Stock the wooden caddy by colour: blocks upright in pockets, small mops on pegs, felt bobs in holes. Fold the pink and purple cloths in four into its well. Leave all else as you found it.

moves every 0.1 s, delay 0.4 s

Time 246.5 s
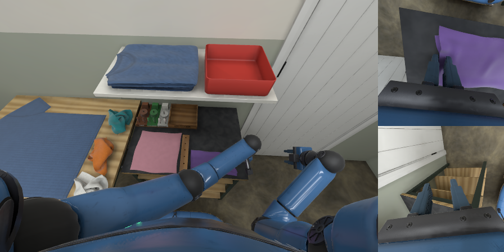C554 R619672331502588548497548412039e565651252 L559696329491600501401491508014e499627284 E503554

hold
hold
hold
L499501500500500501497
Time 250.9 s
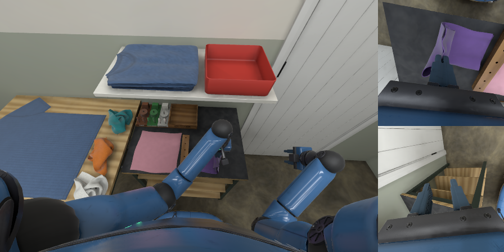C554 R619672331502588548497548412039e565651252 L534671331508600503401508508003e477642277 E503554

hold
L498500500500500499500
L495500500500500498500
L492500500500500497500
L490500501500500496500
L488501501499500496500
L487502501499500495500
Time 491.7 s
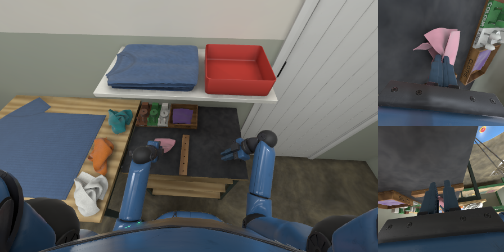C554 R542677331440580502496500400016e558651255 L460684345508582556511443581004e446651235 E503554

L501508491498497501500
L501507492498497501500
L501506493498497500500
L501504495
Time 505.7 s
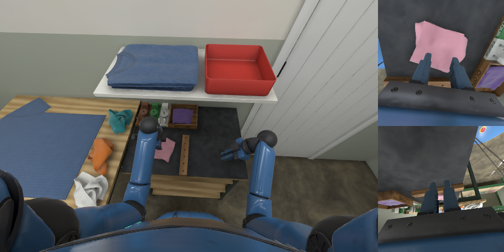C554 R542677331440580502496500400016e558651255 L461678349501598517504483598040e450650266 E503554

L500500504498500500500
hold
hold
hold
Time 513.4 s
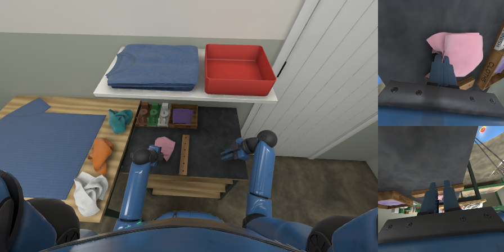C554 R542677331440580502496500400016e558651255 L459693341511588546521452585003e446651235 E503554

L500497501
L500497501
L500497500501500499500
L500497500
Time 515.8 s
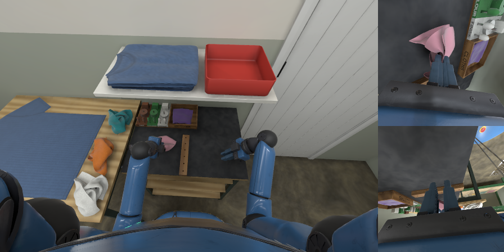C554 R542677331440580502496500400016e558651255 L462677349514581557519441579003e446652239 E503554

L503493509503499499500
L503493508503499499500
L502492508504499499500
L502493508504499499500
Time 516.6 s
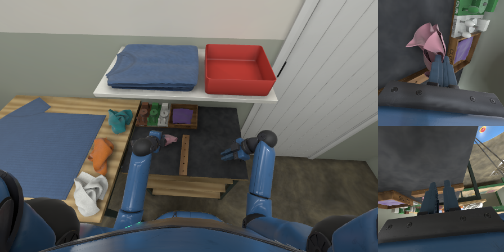C554 R542677331440580502496500400016e558651255 L464671357514574566515432572003e447652242 E503554

hold
hold
hold
hold
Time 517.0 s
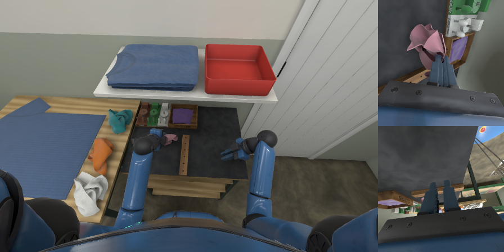C554 R542677331440580502496500400016e558651255 L465669359513571569514430570003e447652243 E503554

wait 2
L500497501502499499500
L501494503503499499500
L502490505504499499500
L503487506505498499500
L503486506506498499500
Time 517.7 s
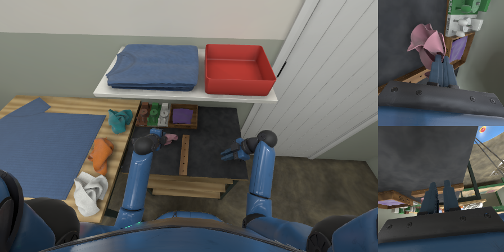C554 R542677331440580502496500400016e558651255 L465669359513571569513430570003e447652243 E503554

L503486506506498499500
L504485506506498499500
L503485506506498499500
L503485505506498499500
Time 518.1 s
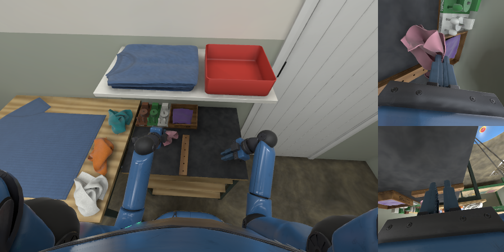C554 R542677331440580502496500400016e558651255 L466665361512566574511425565003e447652244 E503554

L503485504506498499500
L504485503506498499500
L503484503507498500500
L503484503507499500500
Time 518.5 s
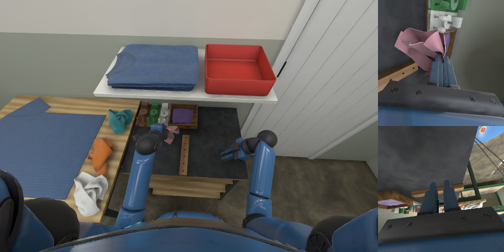C554 R542677331440580502496500400016e558651255 L467657364511558580507419558003e447652244 E503554

L503485502506499499500
L502488502505498499500
L502491502504499499500
hold
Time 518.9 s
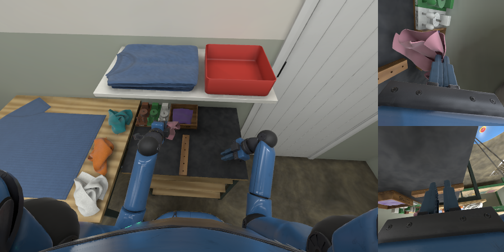C554 R542677331440580502496500400016e558651255 L468652366509551585506414551003e446652244 E503554

L500498500501500500500
hold
hold
hold
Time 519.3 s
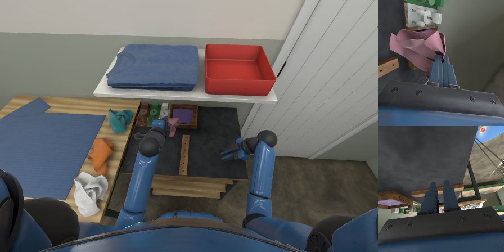C554 R542677331440580502496500400016e558651255 L470647367508546589504411545003e446652244 E503554

hold
hold
hold
L499503499498501500500
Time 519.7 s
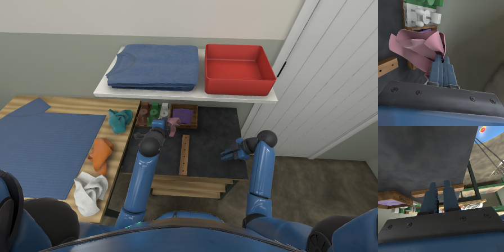C554 R542677331440580502496500400016e558651255 L469647367508545589504411545003e446652243 E503554

L497507499496501501500
L495510498494502501500
L493512498493503501500
L492514497492503501500
L493514497492503501500
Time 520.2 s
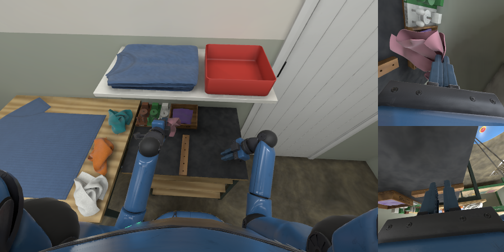C554 R542677331440580502496500400016e558651255 L469648366509547588505412547003e446652244 E503554

L493514497492503501500
L493514497492503501500
L494514497493503501500
L494514497493503501500
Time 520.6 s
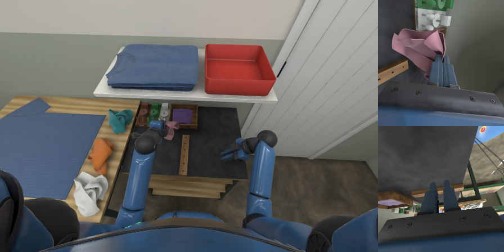C554 R542677331440580502496500400016e558651255 L466653365511556582508417556003e447652245 E503554

L494514496494502502500
L494514496494502502500
L495514496494502501500
L495514496495502501500
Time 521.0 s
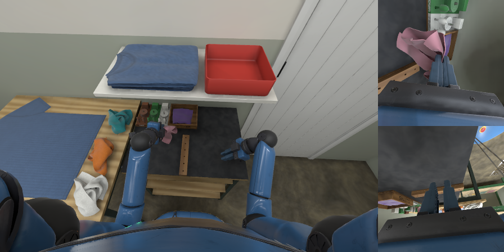C554 R542677331440580502496500400016e558651255 L464659364514564575511423563003e447652247 E503554

L496514494496502501500
L497513493496501501500
L498512492496500501500
L499512491497499501500
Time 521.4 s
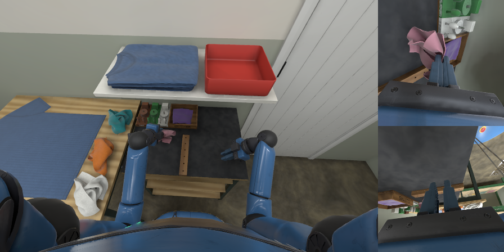C554 R542677331440580502496500400016e558651255 L461665363515571568515430570003e447652248 E503554

L499511490498498501500
L499511490498498501500
L500510489497498500500
L501510489497497500500
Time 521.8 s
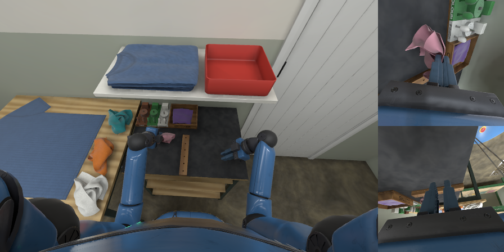C554 R542677331440580502496500400016e558651255 L460672359515576563517435574003e447652246 E503554

L501510488497497501500
L500510488497497501500
L500509488497497500500
L501509488497496500500
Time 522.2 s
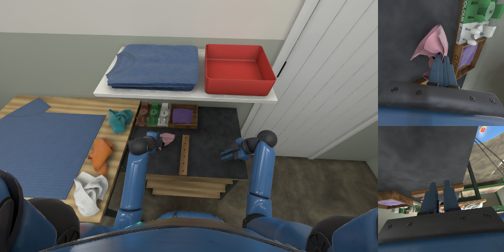C554 R542677331440580502496500400016e558651255 L460676355513578561516437576003e447652242 E503554

L500509489497496501500
L500510489497497501500
L500510488497497500500
L500509488497496500500
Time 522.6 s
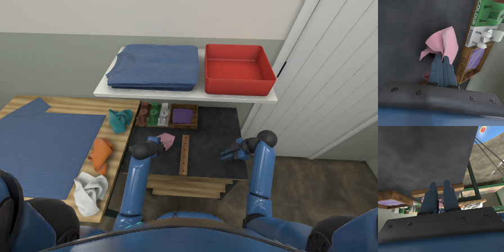C554 R542677331440580502496500400016e558651255 L460681350509581559512441580003e446652238 E503554

L500509488497496500500
L500509488497497500500
L500507490498497500500
L500505493
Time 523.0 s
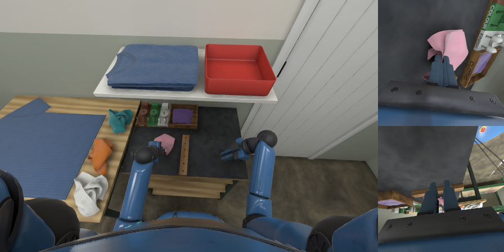C554 R542677331440580502496500400016e558651255 L460685345505583555508444583003e445651235 E503554

L500503496499499500500
hold
hold
hold
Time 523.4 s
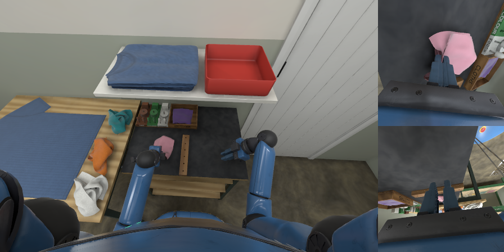C554 R542677331440580502496500400016e558651255 L460689340502585552504448585003e444651231 E503554

hold
L500499500500500500514
L500499500500500500513
hold
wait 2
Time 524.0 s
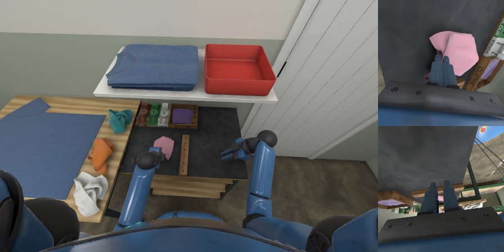C554 R542677331440580502496500400016e558651255 L460689339502586552503448585003e444651231 E503554

hold
hold
hold
hold
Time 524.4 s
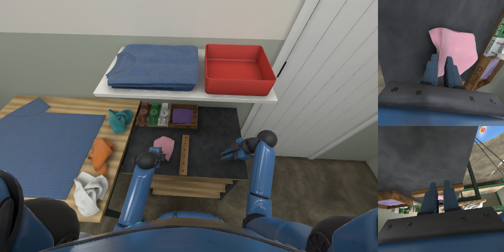C554 R542677331440580502496500400016e558651255 L460689339502586552503448585016e444651231 E503554

hold
L500497498
L500494496
L500494495
L500494495
L500493495
L499493495
L499493495
L499494495500500500505
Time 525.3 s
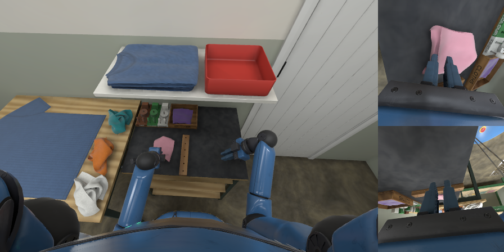C554 R542677331440580502496500400016e558651255 L460688338502586552503448585016e444651230 E503554

L498497498498500500500
L495499501496500500513
L493500502495500501500
L491500502494500501507
